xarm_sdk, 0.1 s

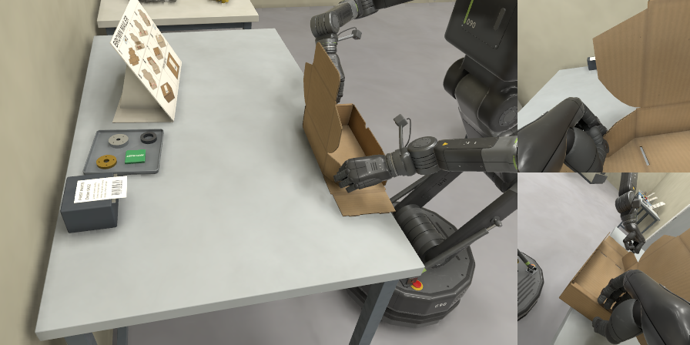R 400 -138 893, 0 2 -100, 4 100 2, 21, tips 15 29 124, 21 66 125, 4 65 125, -12 65 121, -27 67 109. L 489 169 844, 26 -52 -82, -97 -13 -22, 0, tips 21 -44 80, 18 -48 124, 6 -44 74, -10 -40 66, -22 -38 59. Base. Camera 925 904 1551, -21 -73 -65, -97 24 4
right.set_servo_cartesian([400.2, -138.2, 893.3, 178.6, 0.1, 177.4])
right.set_gripper_position(185)
right.move_thumb(14.5, 29.4, 124.2)
right.move_index(21.2, 65.9, 124.9)
right.move_middle(4.3, 64.8, 124.9)
right.move_ring(-12.5, 65.2, 121.5)
right.move_little(-27.4, 67.1, 109.3)
left.set_servo_cartesian([489.0, 168.8, 843.6, -164.7, -32.2, -90.9])
left.set_gripper_position(0)
left.move_thumb(20.8, -43.7, 80.5)
left.move_index(17.6, -47.6, 124.5)
left.move_middle(6.1, -43.6, 74.3)
left.move_ring(-9.8, -40.4, 66.1)
left.move_little(-22.0, -38.3, 59.4)
base.move(0.0, 0.0, 0.0)

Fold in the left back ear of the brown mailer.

right.set_servo_cartesian([398.5, -139.7, 882.2, 179.9, -0.1, 177.4])
right.set_gripper_position(232)
right.move_thumb(14.7, 29.3, 124.2)
right.move_index(20.6, 76.8, 126.5)
right.move_middle(4.5, 63.8, 125.4)
right.move_ring(-12.5, 65.6, 121.5)
right.move_little(-27.2, 66.8, 109.3)
left.set_servo_cartesian([463.0, 151.6, 843.1, -160.9, -30.2, -93.8])
left.move_thumb(20.5, -43.9, 80.5)
left.move_index(17.7, -47.6, 124.8)
left.move_middle(6.5, -44.3, 75.0)
left.move_ring(-10.0, -39.7, 66.4)
base.move(-0.1, 0.0, 0.0)
